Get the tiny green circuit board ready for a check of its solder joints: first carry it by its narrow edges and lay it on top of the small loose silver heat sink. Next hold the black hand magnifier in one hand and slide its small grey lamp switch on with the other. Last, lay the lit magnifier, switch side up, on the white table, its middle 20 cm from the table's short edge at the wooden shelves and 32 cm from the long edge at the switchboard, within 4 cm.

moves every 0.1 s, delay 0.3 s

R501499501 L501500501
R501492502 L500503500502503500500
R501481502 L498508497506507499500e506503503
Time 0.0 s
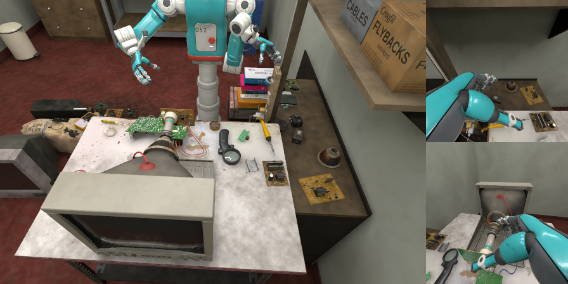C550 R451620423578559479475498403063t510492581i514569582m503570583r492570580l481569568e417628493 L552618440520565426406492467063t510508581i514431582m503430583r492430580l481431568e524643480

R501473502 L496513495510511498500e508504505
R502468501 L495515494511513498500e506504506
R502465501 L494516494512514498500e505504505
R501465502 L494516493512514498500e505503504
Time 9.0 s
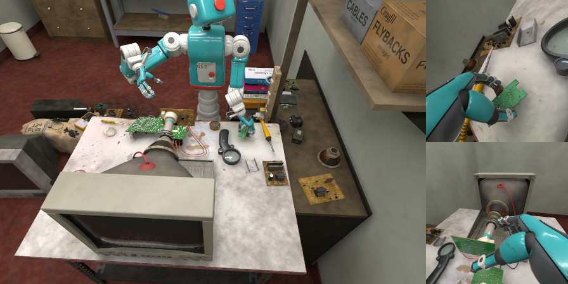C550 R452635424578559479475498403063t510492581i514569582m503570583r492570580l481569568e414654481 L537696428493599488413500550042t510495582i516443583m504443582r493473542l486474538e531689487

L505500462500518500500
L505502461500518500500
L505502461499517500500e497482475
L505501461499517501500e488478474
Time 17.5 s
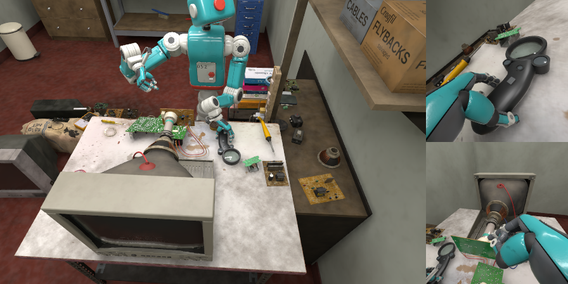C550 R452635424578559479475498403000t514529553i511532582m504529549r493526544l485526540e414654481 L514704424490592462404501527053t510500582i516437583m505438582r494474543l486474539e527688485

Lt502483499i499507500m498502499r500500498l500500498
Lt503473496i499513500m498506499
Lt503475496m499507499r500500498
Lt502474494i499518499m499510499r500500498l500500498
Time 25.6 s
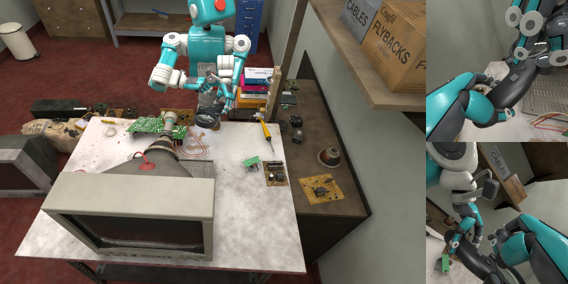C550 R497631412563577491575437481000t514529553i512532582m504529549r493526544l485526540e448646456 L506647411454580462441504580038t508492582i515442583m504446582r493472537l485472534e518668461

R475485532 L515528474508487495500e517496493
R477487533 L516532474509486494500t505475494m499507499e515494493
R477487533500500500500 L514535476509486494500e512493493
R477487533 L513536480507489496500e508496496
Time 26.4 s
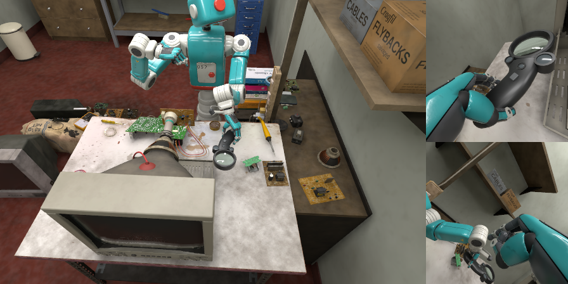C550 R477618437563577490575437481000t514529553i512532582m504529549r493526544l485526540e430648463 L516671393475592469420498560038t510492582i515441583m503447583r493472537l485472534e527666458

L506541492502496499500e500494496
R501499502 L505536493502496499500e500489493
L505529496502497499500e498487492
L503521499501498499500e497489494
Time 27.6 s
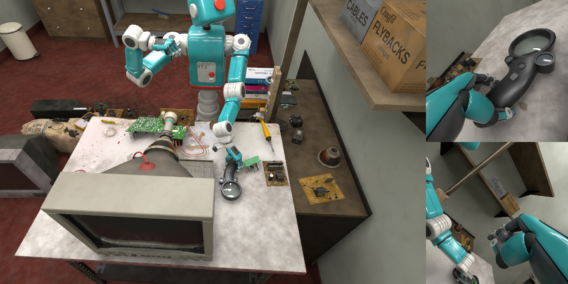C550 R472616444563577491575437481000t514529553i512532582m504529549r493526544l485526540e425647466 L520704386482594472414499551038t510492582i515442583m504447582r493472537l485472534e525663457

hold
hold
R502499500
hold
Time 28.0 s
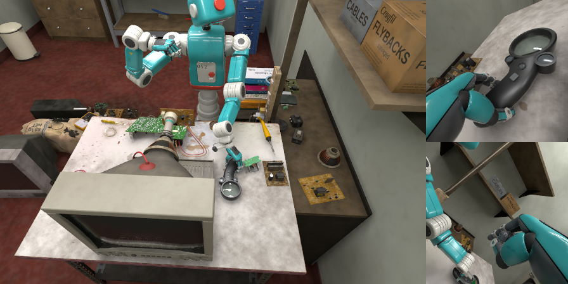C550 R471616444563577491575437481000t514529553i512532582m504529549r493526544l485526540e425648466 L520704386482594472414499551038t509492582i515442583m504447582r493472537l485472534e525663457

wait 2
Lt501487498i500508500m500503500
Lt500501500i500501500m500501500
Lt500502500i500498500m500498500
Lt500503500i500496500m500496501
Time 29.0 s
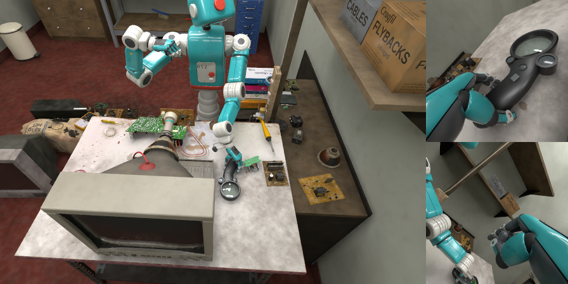C550 R472616444563577491575437481000t514529553i512532582m504529549r493526544l485526540e426647466 L520704386482594472414499551044t509496582i515439583m504446581r493472537l485472534e525663457

L502495503m499489501r500500505
L502484503t500499500m499489501r500500503
L501472504t500508499i500492499m500488499r500500501
L500466507497500501500m500495500
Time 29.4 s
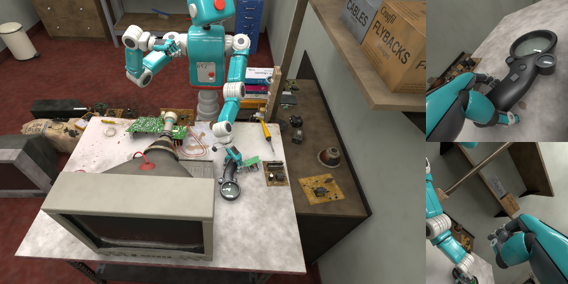C550 R472616444563577491575437481000t514529553i512532582m504529549r493526544l485526540e426647466 L520704386482594472414499551051t510500582i515439583m504440582r493473543l485474537e525663457

L501464508492500501500m500499500r500500499e503511506
L502464509487500501500i500498500
L502463510483500502500m500502500
L502462511480500502500
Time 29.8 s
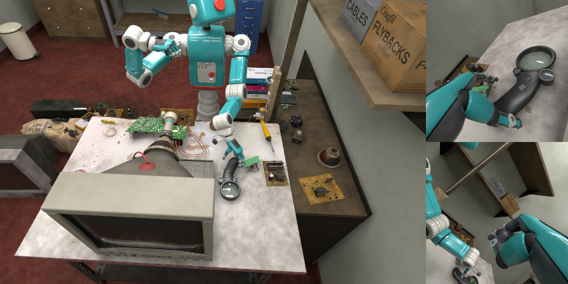C550 R472616444563577491575437481000t514529553i512532582m504529549r493526544l485526540e426647466 L520692387481593469414499551063t510507581i515432582m504427582r494473544l485474539e527666458

L502465511481500502500
L502470509484500502500
L501478506489500501500
L501489504
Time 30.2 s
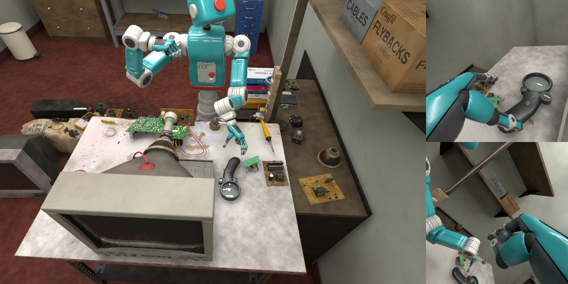C550 R472616444563577491575437481000t514529553i512532582m504529549r493526544l485526540e426647466 L520677390479582447414510550063t510508581i515431582m504430582r494473544l485474539e530672462

L501497502498500500500
hold
hold
hold
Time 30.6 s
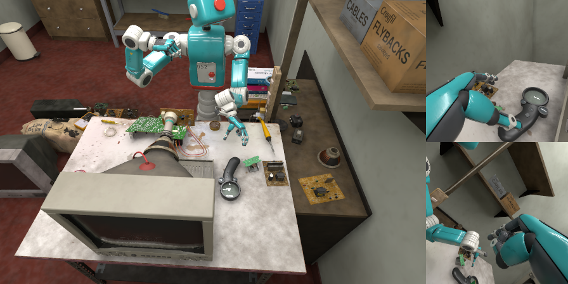C550 R472616444563577491575437481000t514529553i512532582m504529549r493526544l485526540e426647466 L521669391478575437414515548063t510508581i515431582m504430582r494473544l485474539e531675464

hold
hold
hold
hold
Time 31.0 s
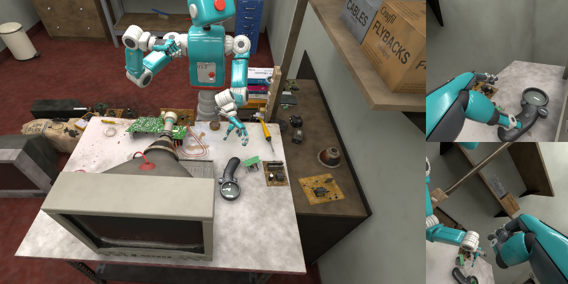C550 R472616444563577491575437481000t514529553i512532582m504529549r493526544l485526540e426647466 L521669391478574437414515548063t510508581i515431582m504430582r494473544l485474539e531675464

hold
hold
hold
hold
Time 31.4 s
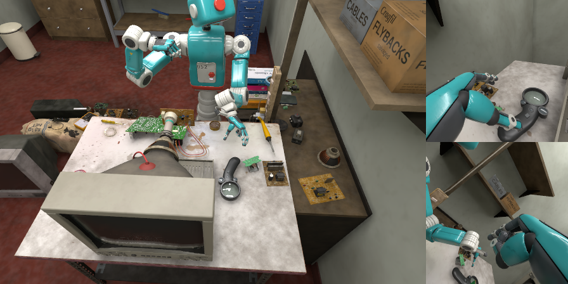C550 R472616444563577491575437481000t514529553i512532582m504529549r493526544l485526540e426647466 L521669391478574437414515548063t510508581i515431582m504430582r494473544l485474539e531675464

done
